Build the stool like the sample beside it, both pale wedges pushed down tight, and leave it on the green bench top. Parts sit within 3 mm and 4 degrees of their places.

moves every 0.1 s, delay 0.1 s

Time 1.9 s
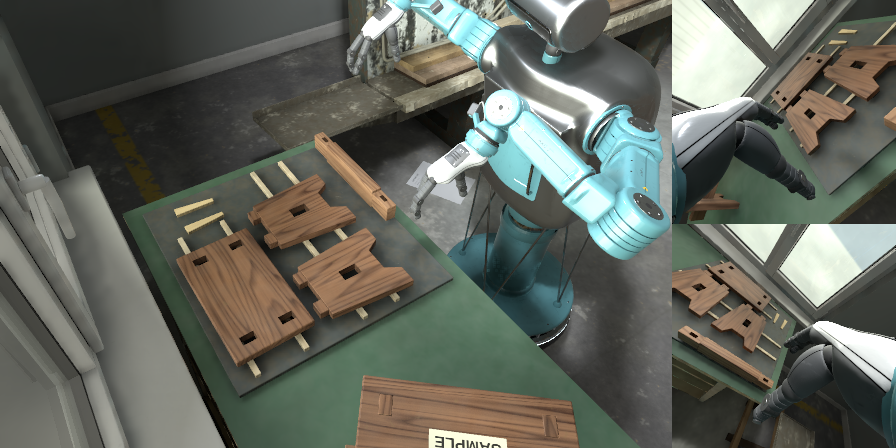C546 R526664542500600500410500457096t515488623i521606624m504606625e543644619 L553685444500600500590500543096t515512623i521394624m504394625e619654398

hold
R500497500 L500497500
R501491501e496500496 L501491501e498502502
R502484501e494497494 L501483501e497501504
R502478501500500501500e496491493 L501477501500500501500e498496506
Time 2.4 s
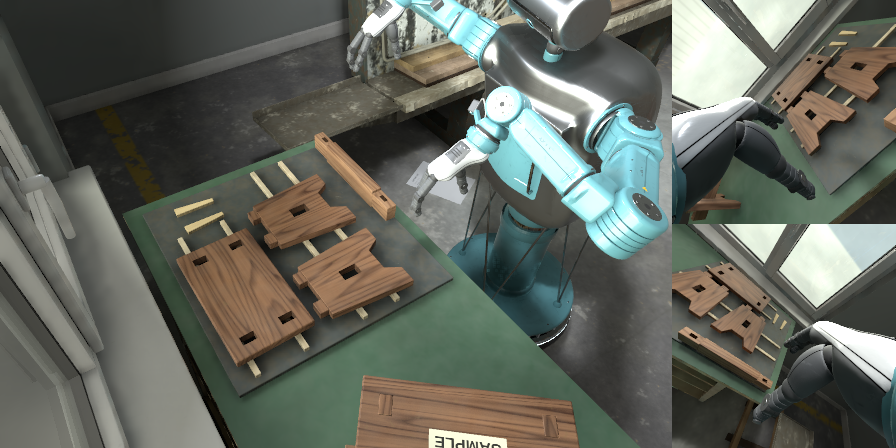C546 R526660542500600500410500457096t515488623i521606624m504606625e541643618 L553681444500600500590500543096t515512623i521394624m504394625e618654399

R501473501e497487492 L501473500e498492507
R500475500e498486493 L501476500e500489506
R500480500e500487496 L500481500e501488506
R500482500e501486498 L500482500e502488506
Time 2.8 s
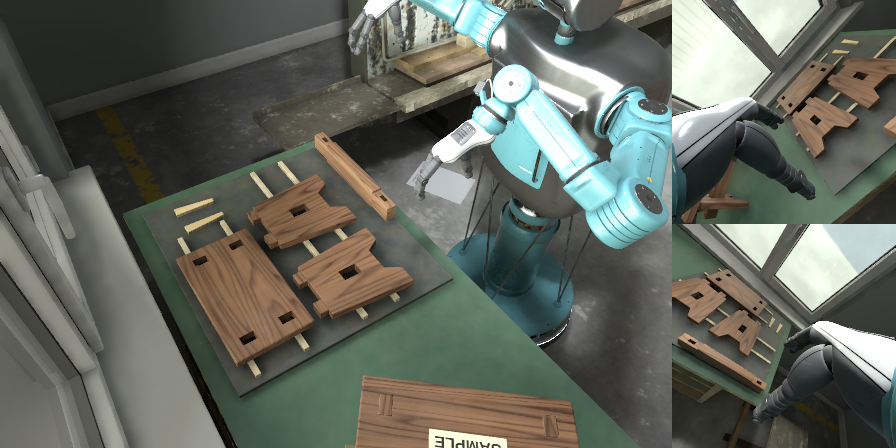C546 R526649542499600500410500457096t515488623i521606624m504606625e541638615 L553671444499600500590501543096t515512623i521394624m504394625e618650401

R500479499e502484498 L500479500e502486506
R500478499e502483497 L500478500e501486506
R499482500e502486498 L499482500e501488506
R499481500e501486497 L499481499e501488506
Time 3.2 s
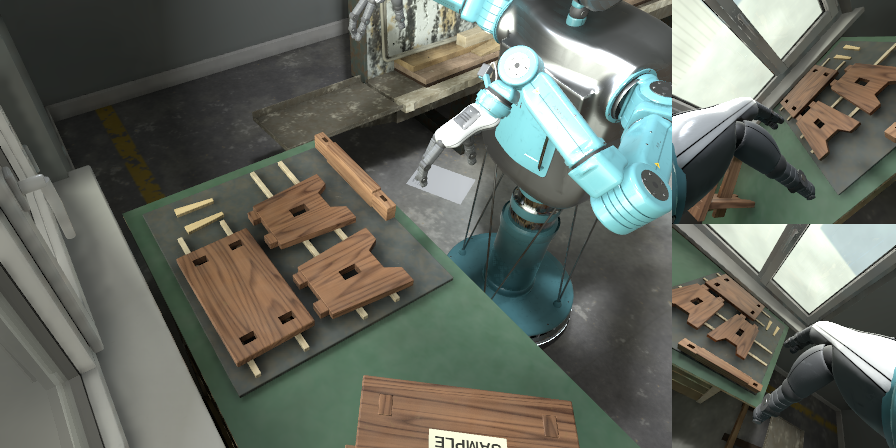C546 R526641542499600500410500457096t515488623i521606624m504606625e541631614 L553662444499600500590501543096t515512623i521394624m504394625e619645404

R499480500e501485497 L499481499e500488507
R499482499e501486497 L500483500e499491507
R499488499500500499500e501490498 L499488500500500499500e499495507
R498495499 Le499501506
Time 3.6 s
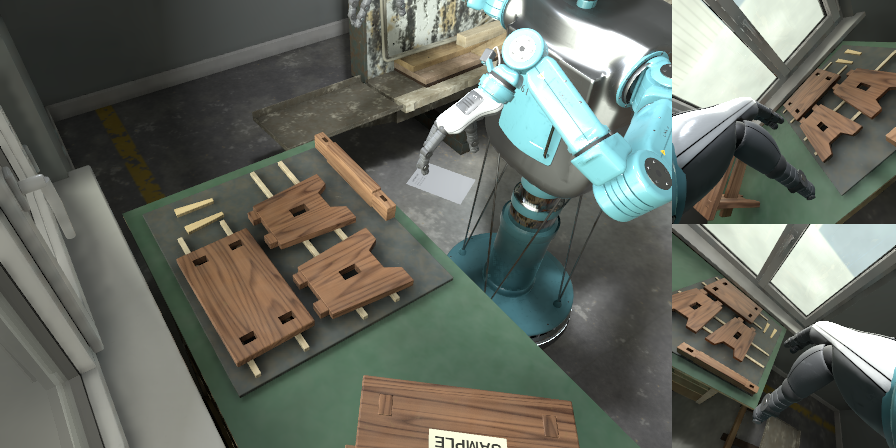C546 R526633542500600500410500457096t515488623i521606624m504606625e542625613 L553655444500600500590500543096t515512623i521394624m504394625e619641407

Re500499499
L500501499
hold
hold
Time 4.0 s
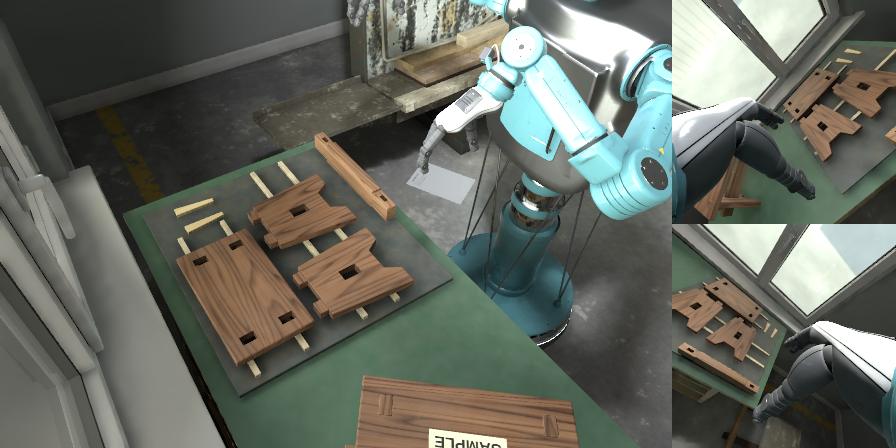C546 R525633541500600500410500457096t515488623i521606624m504606625e542625613 L553655444500600500590500543096t515512623i521394624m504394625e619642407

hold
B505498502
R500500500 B516493505
B530488509
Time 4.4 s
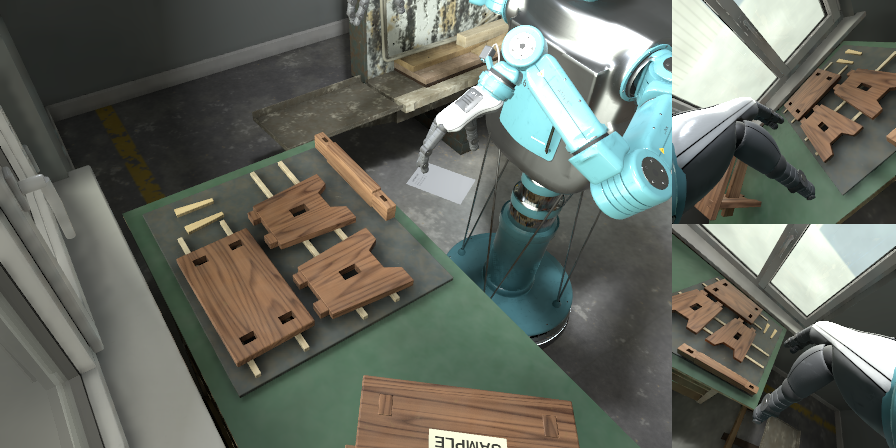C546 R523633541500600500410500456096t515488623i521606624m504606625e538625612 L551654443500600500590500544096t515512623i521394624m504394625e617642407

B541484512
B549481515
B554479517
B555478517
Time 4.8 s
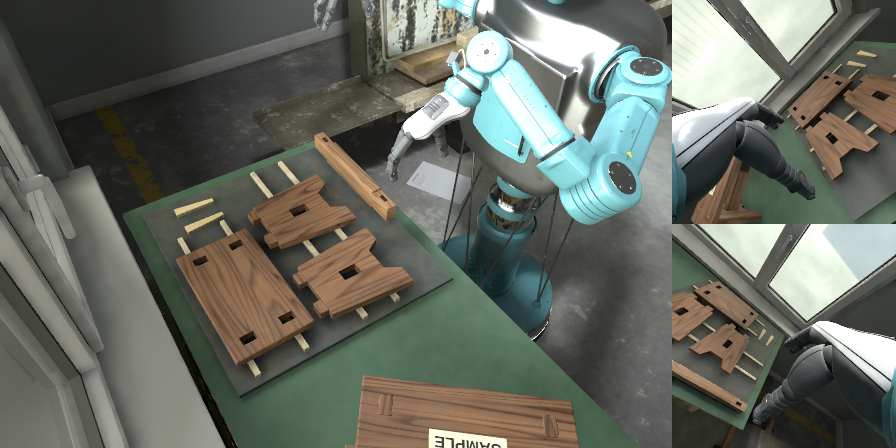C546 R501633533500600500412500452096t515488623i521606624m504606625e513625605 L533655437500600500588500548096t515512623i521394624m504394625e600642404

B552479516
B546482515
B537485512
B525490508
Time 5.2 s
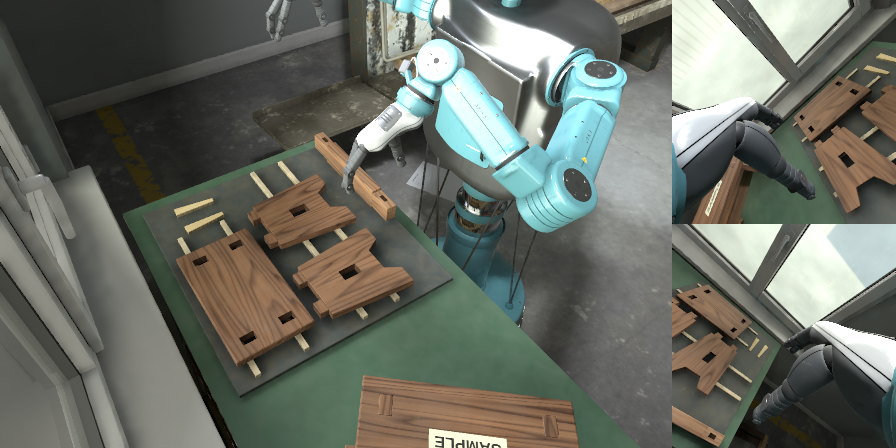C546 R478633524500600500414501448096t515488623i521606624m504606625e488625597 L514655430500600500586500552096t515512623i521394624m504394625e584642400

B512495504
hold
hold
hold
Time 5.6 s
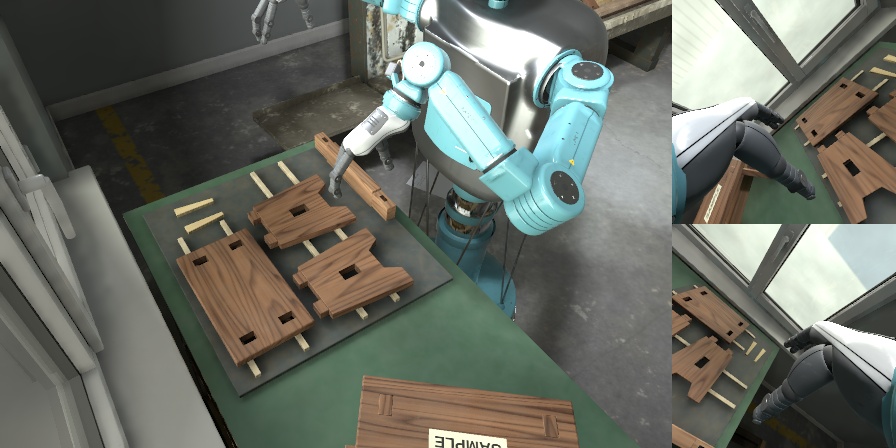C546 R475633523500600500415500448096t515488623i521606624m504606625e484625596 L512655429500600500585500552096t515512623i521394624m504394625e581642399

hold
hold
hold
hold
Lm500503500
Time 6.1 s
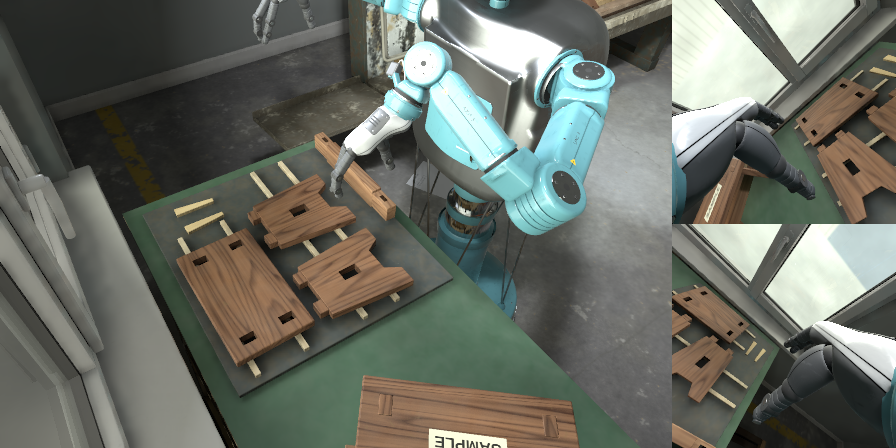C546 R475633523500600500415500448096t515488623i521606624m504606625e484625596 L512655429500600500585500552096t515512623i521394624m504394625e581642399

Li498500500m500520498
Li496500500m500547483
Li495500500m502556459
Lm502540454
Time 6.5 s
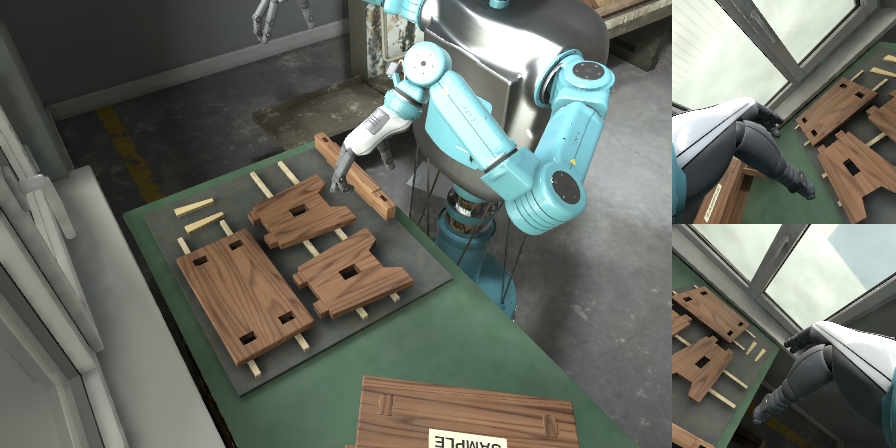C546 R475633523500600500415500448096t515488623i521606624m504606625e484625596 L512655429500600500585500552080t515512623i518394624m504441608e581642399

Li498500500m502516467
hold
Lm500500495
hold
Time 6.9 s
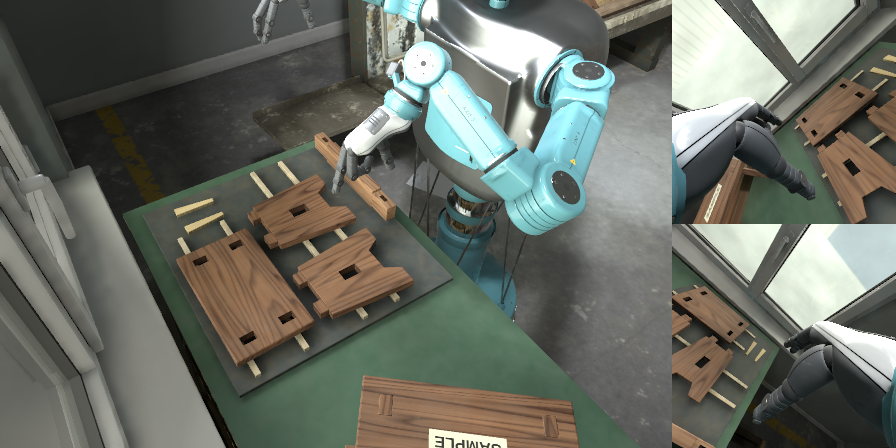C546 R475633523500600500415500448096t515488623i521606624m504606625e484625596 L512655429500600500585500552072t515512623i516395624m506456574e581642399

Rm500497500
Ri498500500m500480498
Ri496500500m500453483
Ri495500500m502444459
Rm502460454
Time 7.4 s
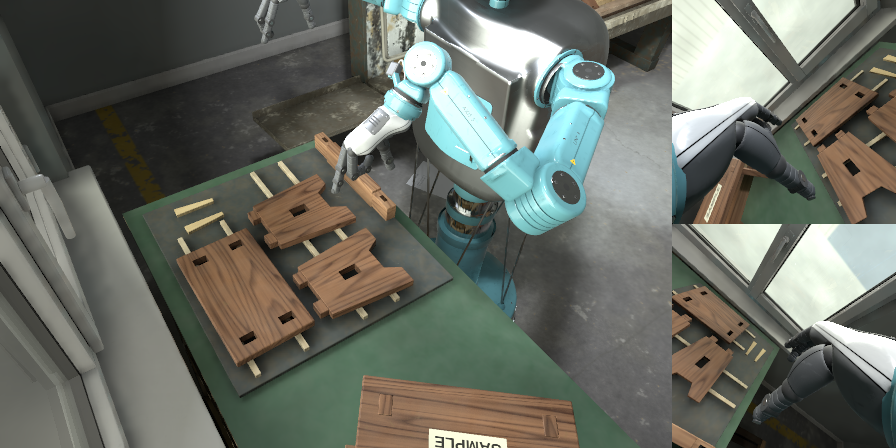C546 R475633523500600500415500448080t515488623i518606624m504560608e484625596 L512655429500600500585500552072t515512623i516394624m506456574e581642399

Ri498500500m502484467
hold
Rm500500495
hold
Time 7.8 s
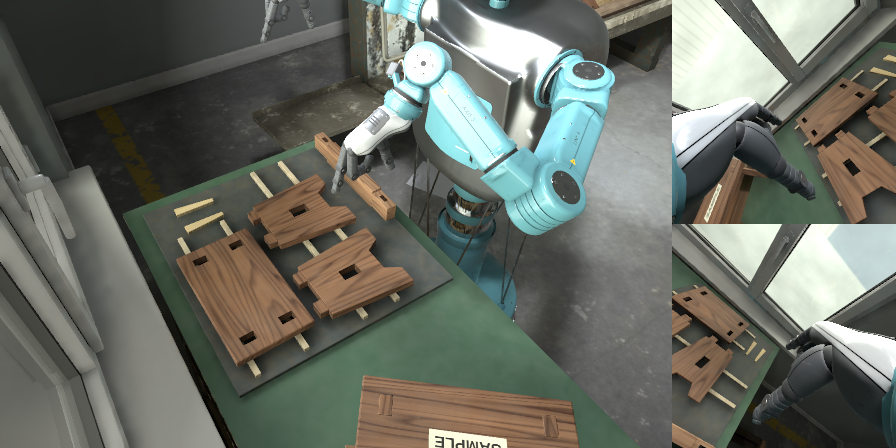C546 R475633523500600500415500448072t515488623i516605624m506544575e484625596 L512655429500600500585500552072t515512623i516394624m506456574e581642399

R501501499m500500499
R502503497499499498500
R505506493498497495500
R509508488497496492500e499502498
R514511484495495488500e499504499
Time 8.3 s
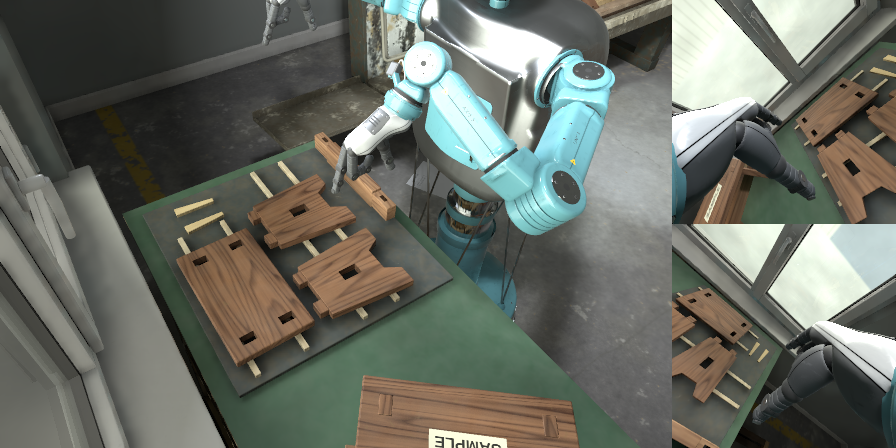C546 R477635521505600498416503445072t515488623i516605624m506544574e484626595 L512655429500600500585500552072t515512623i516394624m506456574e581642399

R519513480494494484500e499504499
R524515477492493480500e499506499
R529513475490493476500e499507498
R532511473489495472500e498511498
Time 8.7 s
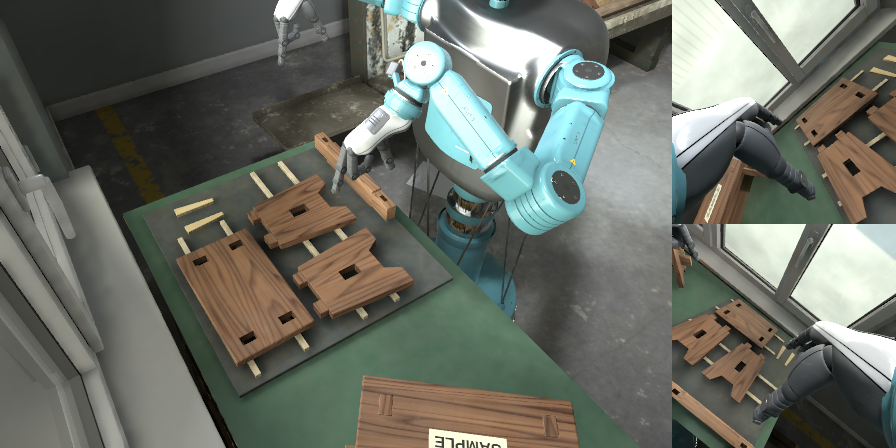C546 R486640512530595490424517437072t515488623i516605624m506544574e483629595 L512655429500600500585500552072t515512623i516394624m506456574e581642399

R535506472488496468500e498512497
R536501471487498463500e499511498
R533493470487501459500e499512500
R527485470487505455500e499513499
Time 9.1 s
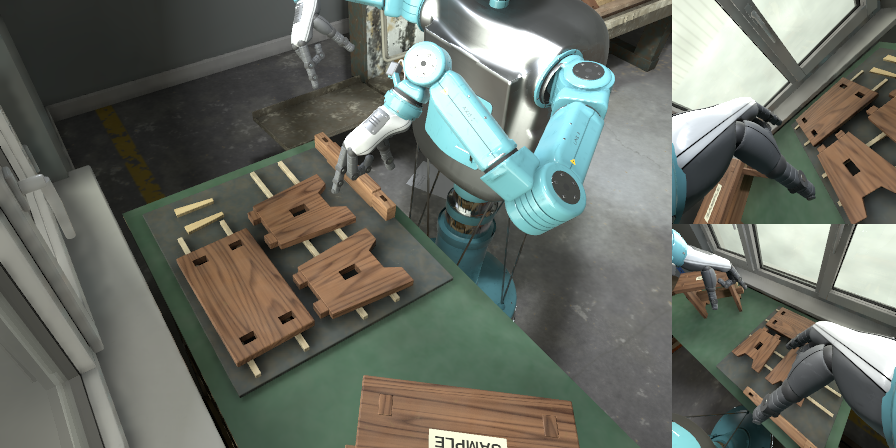C546 R503641499571567477441538429072t515488623i516605624m506544574e482633593 L512655429500600500585500552072t515512623i516394624m506456574e582641399

R517479469488509451500e499516499
R503475468490514448500e499518497
R486475468492518445500e500518499
R468481468494522443500e501518500
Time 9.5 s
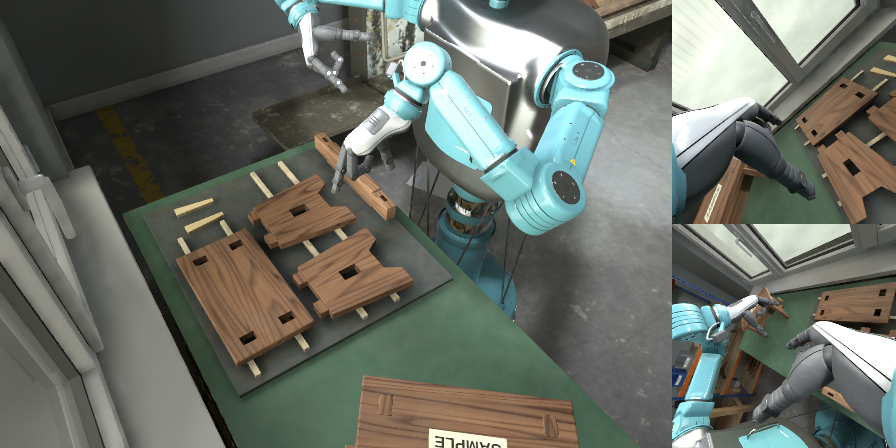C546 R508629484590500457466560427072t515488623i516605624m506544574e482640592 L512655429500600500585500552072t515512623i516394624m506456574e581642399

R448491469497526441500e501517498
R434506471500528440500e501520497
R428520473503528440500e501521493
R433530474504525442500e500521486
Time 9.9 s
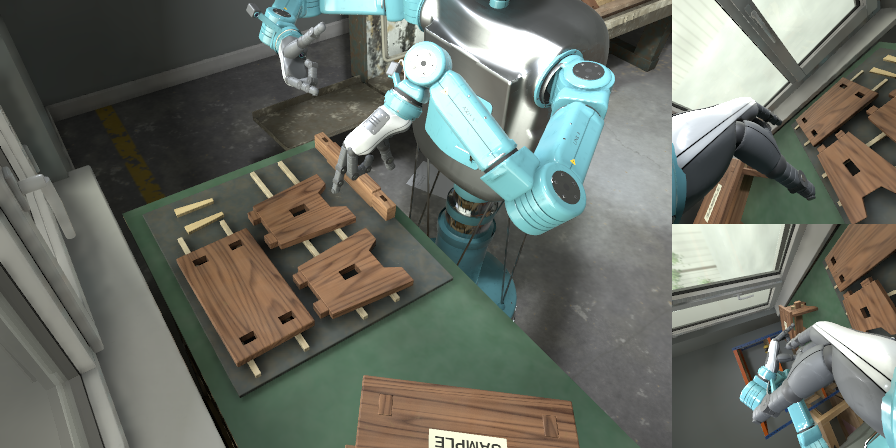C546 R483625471538437432498573431072t515488623i516605624m506544574e482648590 L512655429500600500585500552072t515512623i516394624m506456574e581642399

R446533473504521445500
R459535469504516447500
R470536465504513447500
R479541461505512446500e503525458
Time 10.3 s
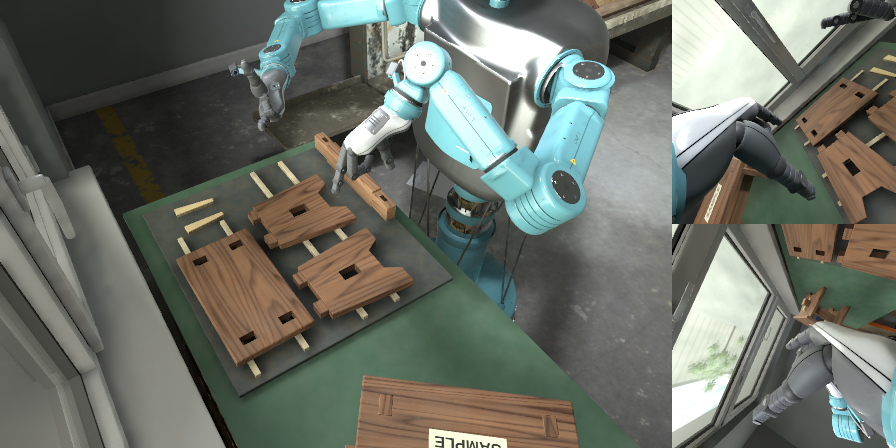C546 R458640459465440428535562430072t515488623i516605624m506544574e482657579 L512655429500600500585500552072t515512623i516394624m506456574e581642399

R489547458507511444500e507528452
R502555458510508443500e511526450
R512558464513507445500e513520454
R515560477517506448500e512513463
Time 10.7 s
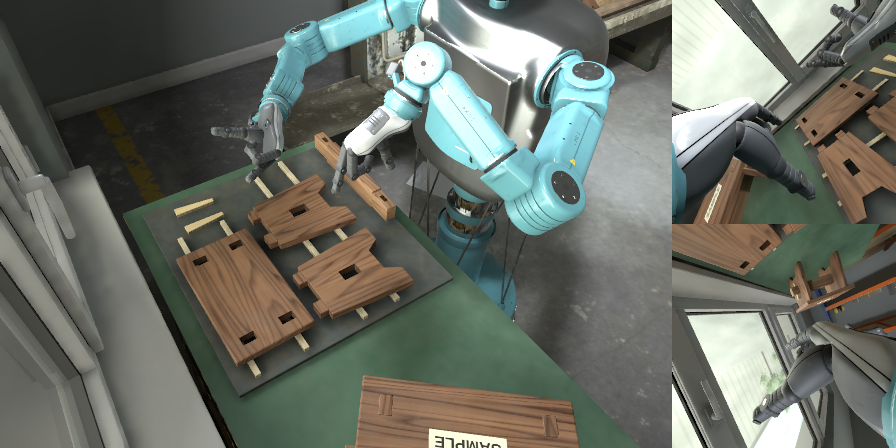C546 R453663442426495433563528428072t515488623i516605624m506544574e485667559 L512655429500600500585500552072t515512623i516394624m506456574e581642399

R511560494521507452500e508504473
R505555510523508457500
R501547521524509463500
R499536527523509467500
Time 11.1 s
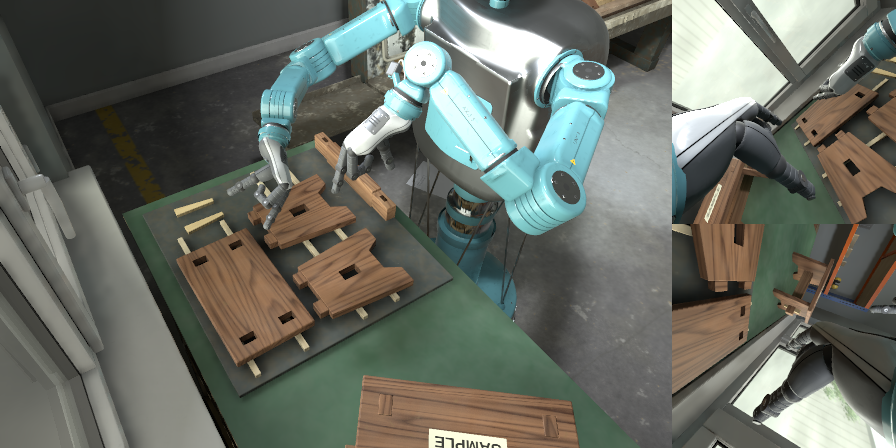C546 R457690442438561451565505424072t515488623i516605624m506544574e487667551 L512655429500600500585500552072t515512623i516394624m506456574e581642399

R501526528520508471500e496488495
R503518527517507475500e495487498
R504512525515506479500e496489498
R504507520512505482500e498492497
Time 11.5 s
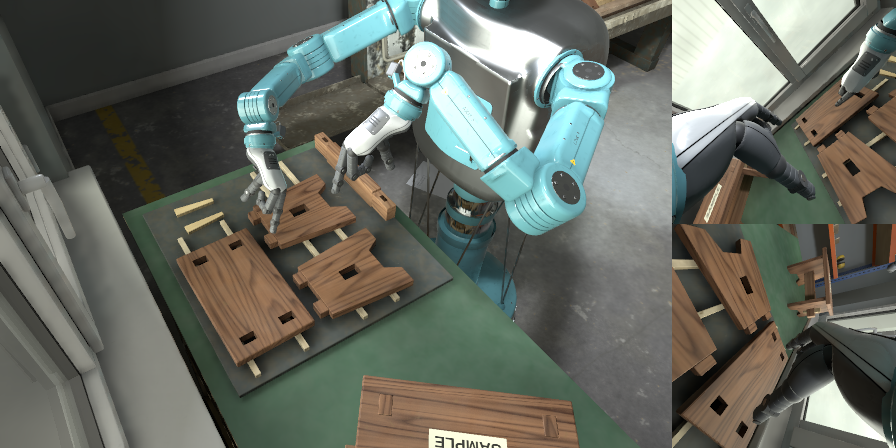C546 R459702455466591477557501418072t515488623i516605624m506544574e485663549 L512655429500600500585500552072t515512623i516394624m506456574e581642399

R504504515509504486500e499494497
R503502511507503490500e499495498
R502501507504502494500
R502500503502501497500
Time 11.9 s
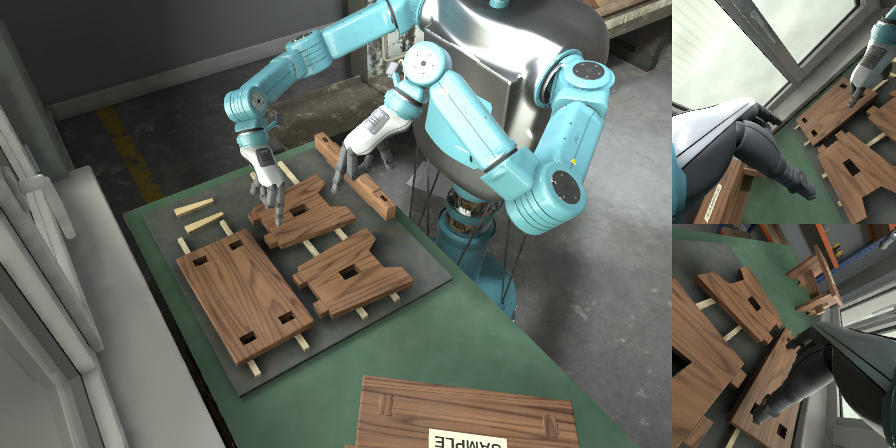C546 R462704461484598490553500415072t515488623i516605624m506544574e485661549 L512655429500600500585500552072t515512623i516394624m506456574e581642399

hold
hold
L499501500500501500500
R499502500t500506501i499494501 L496506500499505500500t500494501i500506501e504499498
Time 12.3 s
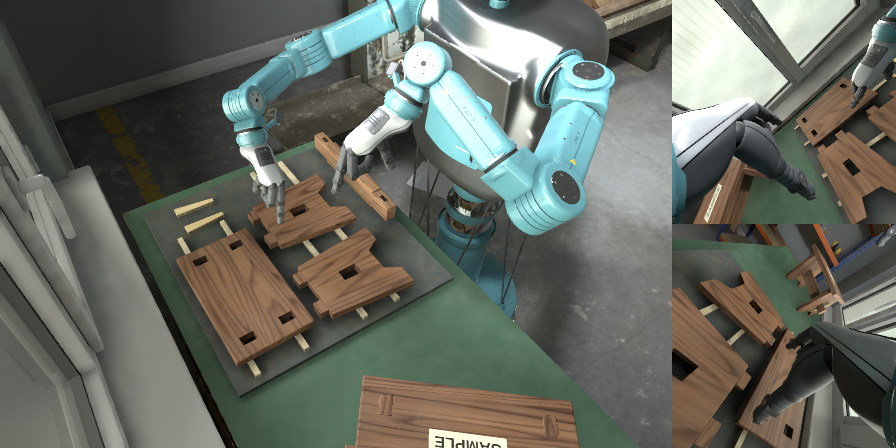C546 R462704462485599491552500415072t515488623i516605624m506544574e485661548 L512655429500600500585500552072t515512623i516394624m506456574e581642399

R499503500t500511501i499489501 L493512501499510500500t500489501i500511501e507502497
R500504500t500511501i500489501 L491516501499514501500t500488501i500512501
R500505500t500513500i500488500 L489519501498517501500t500487500i500512500
R500506500t500512500i500487500 L487521501498518501500t500488500i500513500
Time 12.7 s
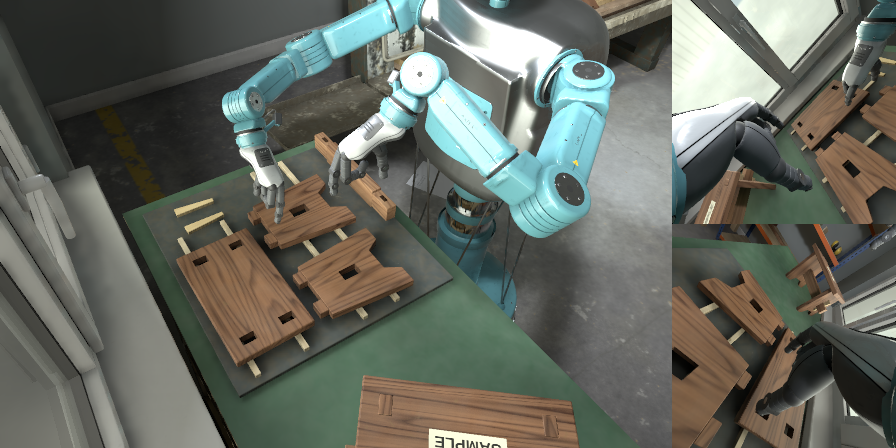C546 R462705462485598491552500415055t515499624i515594625m506544574e485661548 L509660429499600498593501538055t515501624i516407625m506456574e584644398

R500505500t500512500i500488500 L487521501498518501500t500488500i500511500
R500505500t500506500i500494500 L488521501498518501500t500490500i500510500m500500499
R500505500t500517499i501484499m500500498 L488521501498518501500t500498500i500502500m500501500
R500505500t500503500i500499500m500499500 L487521502498518501500t500498500i500504500
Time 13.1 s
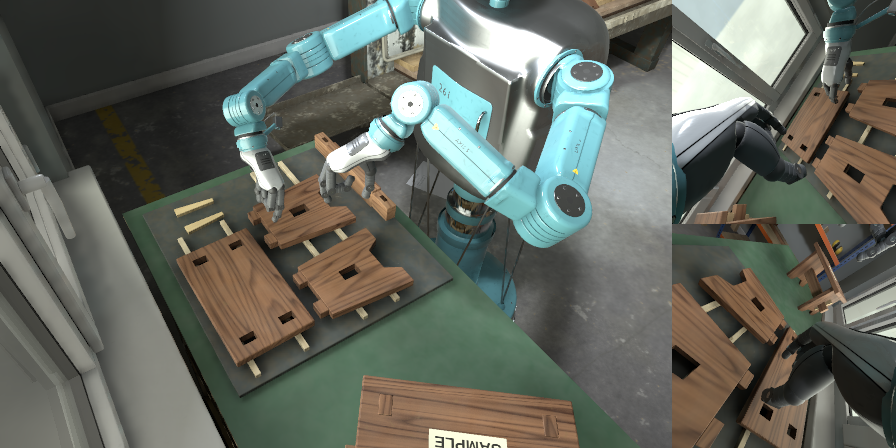C546 R462707462485598491552500415036t515511624i515581625m506544574e486662548 L503669430498600495599503512034t515487624i516420625m506456574e586650398

R500505500t501509499i501491499m500500499 L487521502498518500500t501486498i501515498m500500498
R500505500t500495500i500506500m500500501 L488520502498518500500t500499500i500499500m500500501
R500505500 L488521501498518501500i499495500m500500501
R500505500 L487521501498518501500i499491501
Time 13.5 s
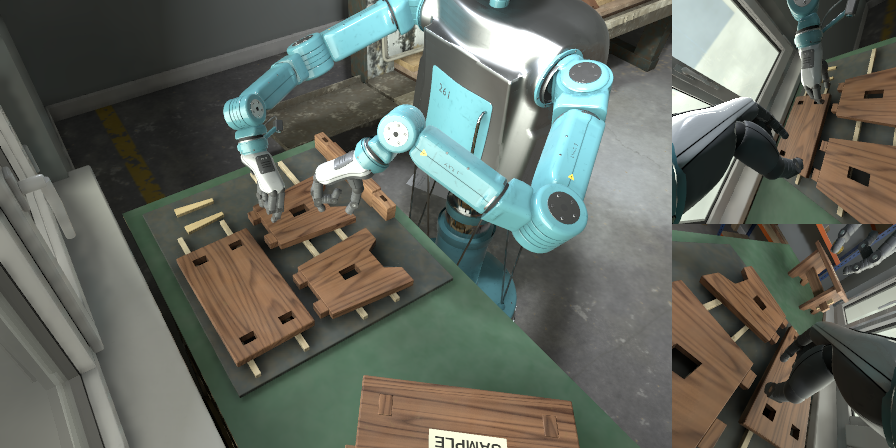C546 R462709462485598491552500415027t516517624i516576625m506544573e486663548 L498678431496600493599503485026t516482624i516426625m506457574e585654400

R500505500 L487521501497518501500
R500504500 L488520501497518501500
R500504500 L488521501498519501500
R500504500 L488521501498519501500
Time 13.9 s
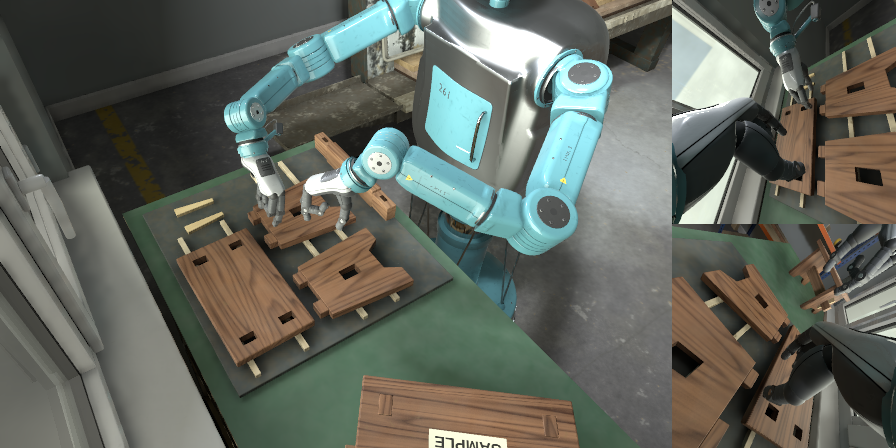C546 R462711462485598491552500415033t515514624i516580625m506544574e486664548 L493687431493599491591503459033t515487624i515420625m506457574e583658402

R500504500 L487521501498518501500
R500504500 L488520501498518501500
R500504500 L488520501497518501500
R500504500 L488520501497518501500
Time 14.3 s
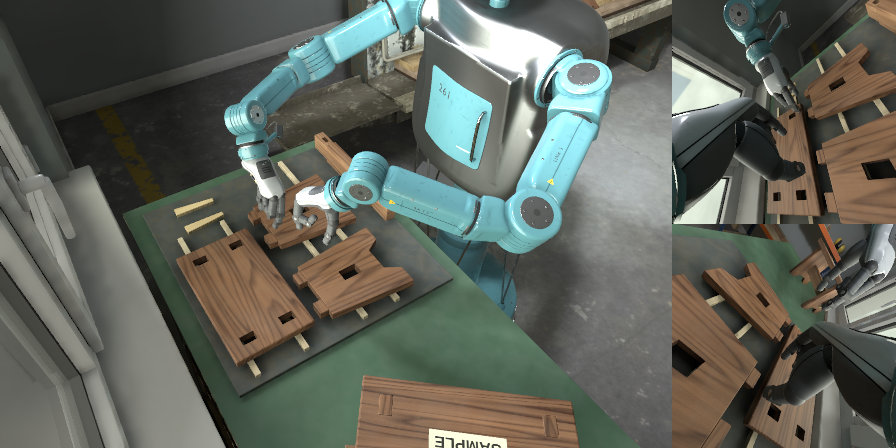C546 R462713462485598491552500415033t515514624i516580625m506544574e487665548 L487695432489599491577503436033t515487624i515420625m506457574e577660406

R500504500 L488519501498517500500
R500504500 L489518501498515500500
R500503500 L491519501498514501500
R500503500 L494522500498511501500
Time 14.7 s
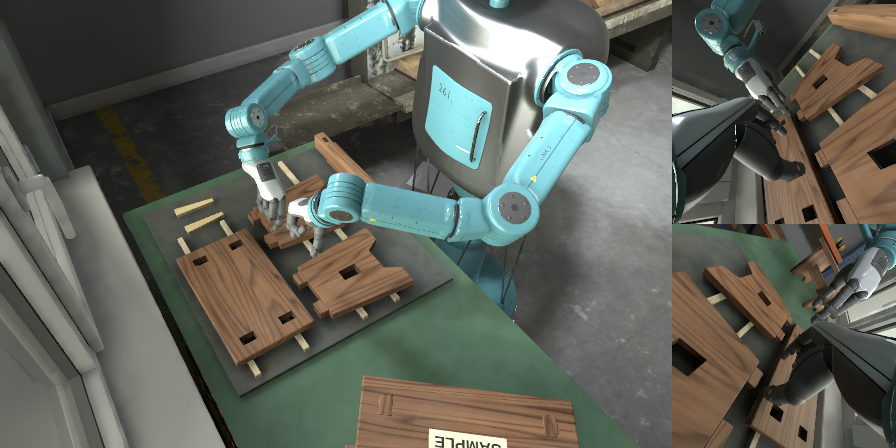C546 R462715462485598491552500415033t515514624i516580625m506544574e487665547 L482704432486599491560501420033t515487624i515420625m506457574e570662412

R500503500 L496525500499507500500
R500503500 L498525500
R500503500 L499522500
L500513500
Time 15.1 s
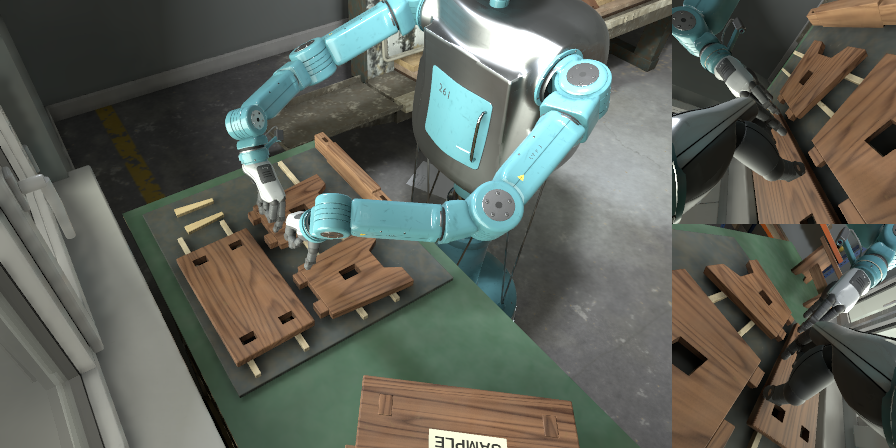C546 R462716462485598491552500415033t515514624i516580625m506544574e487666547 L481714432486599492552500415033t515487624i515420625m506457574e568665416

L500505500
hold
hold
R499510498 L499509499
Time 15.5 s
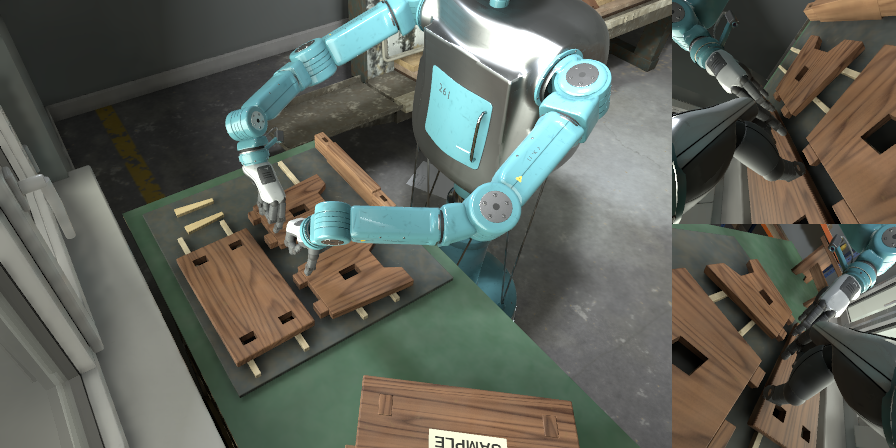C546 R462716462485598491552500415033t515514624i516580625m506544574e488666547 L481716432485599491552500415033t515487624i515420625m506457574e568666416

R498520497500499500500 L497519497499500501500
R498525497 L497525497e496505506
R499523498 L498524498
R500522499 L499521499
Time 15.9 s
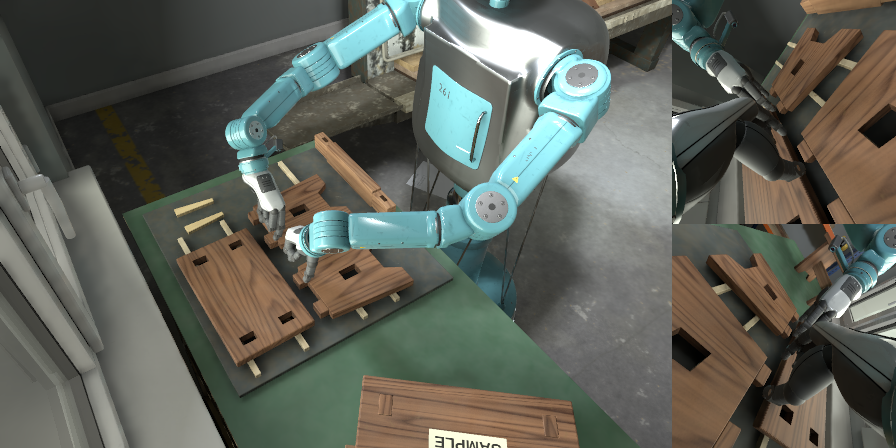C546 R461724461486599491553500415033t515514624i516580625m506544574e490669543 L480724431485598491552500415033t515487624i515420625m506457574e566668419

R500519499 L500519500
R499515500 L500516500
R500512500 L500512500
R500507500 L500507500
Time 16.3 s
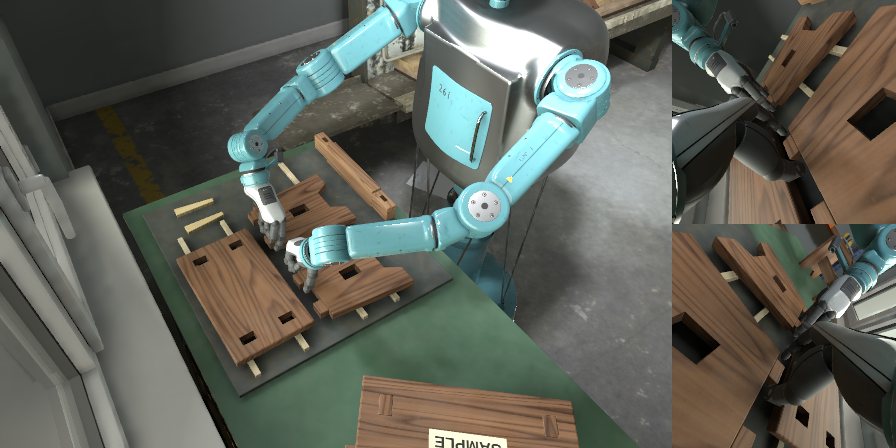C546 R461732461485599491553500415033t515514624i516580625m506544574e492671541 L479732431485598491552500415033t515487624i515420625m506457574e565670422

hold
R500500500
hold
Rt500504500i500498500 Lt500496500i500503500
Rt500509500i500492500 Lt500491500i500508500
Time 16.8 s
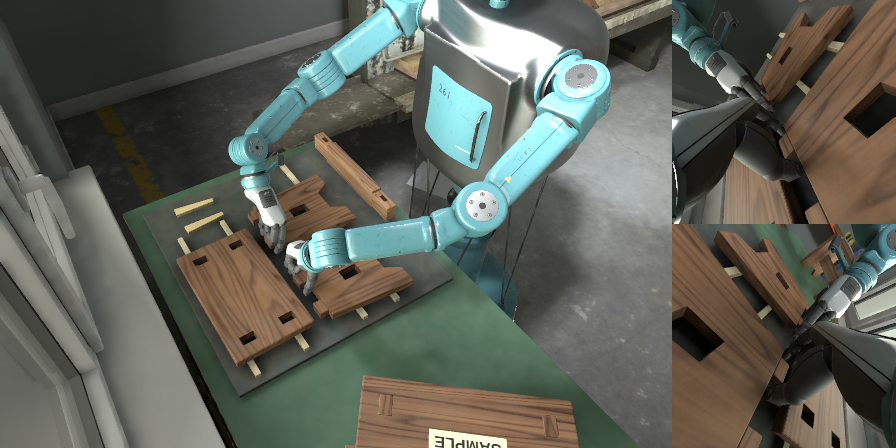C546 R461733461485598491553500415032t515514624i516579625m506544574e493671540 L479733431485598491552500415033t515486624i515420625m506457574e565671423

Rt500513500i500489500 Lt500487500i500512500
Rt500511500i500489500 Lt500489500i500512500
Rt500510500i500489500 Lt500489500i500513500
Rt500498500i500497500 Lt500499499i500503499
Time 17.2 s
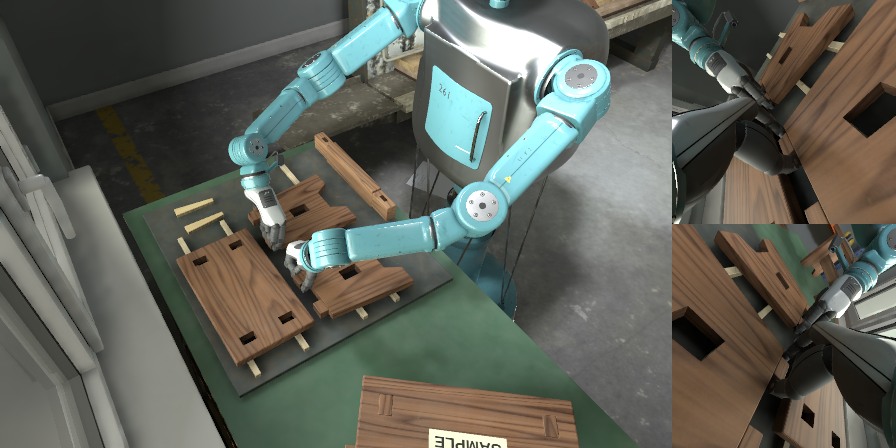C546 R461733461485598491553500415016t515525625i515569625m506544574e493671541 L479733431485598491552500415016t515475625i515432626m506457574e565671423

Rt501510497i501489497m500500499 Lt501486496i502515495m500500498
Rt502524491i503477491m500500497 Lt503473490i505527489m500500497
Rt504534486i505470486 Lt504466486i506532485m500500497
Rt503533487i505471487m500500497 Lt503467487m500500497
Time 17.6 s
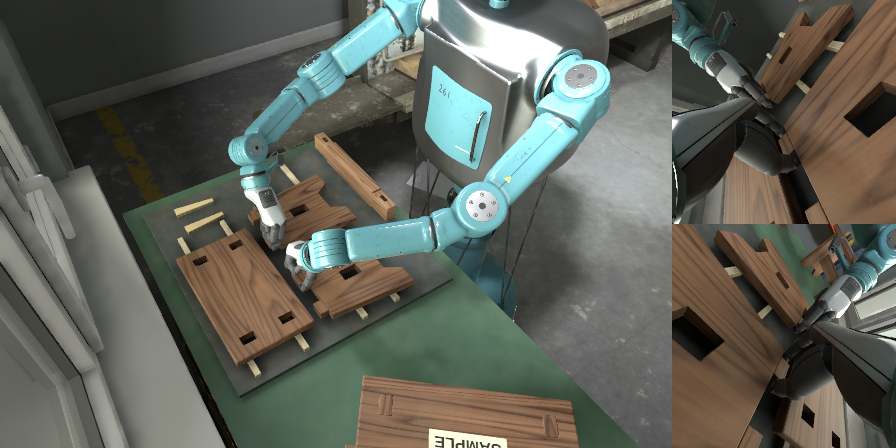C546 R461733461485598491553500415014t515526624i515567625m506544572e493671541 L479733431485598491552500415014t516474624i517433625m506457572e565671423

Rt504535486i506468486m500500497 Lt502466486i504534485m500500497
Rm500500497 Lt504465486i506533486m500500497
Rm500500497 Lm500500497
hold
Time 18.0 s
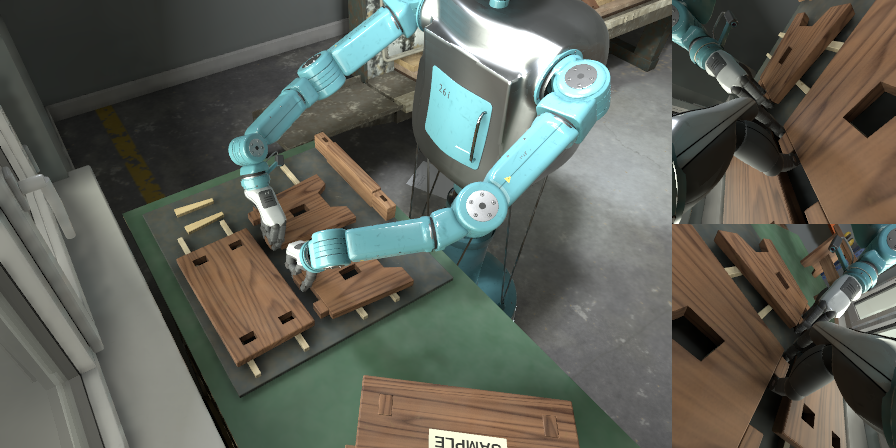C546 R461733461485598491553500415014t515527624i515567625m506544568e493671540 L479733431485598491552500415014t515473624i516433625m506457568e565671423

Rm500500497 Li505534485m500500497
R501492501 L501492501
R503478502m500500497 L503479502t504466486m500500497
R506465504 L506466503
R511456507e485488525 L511458506
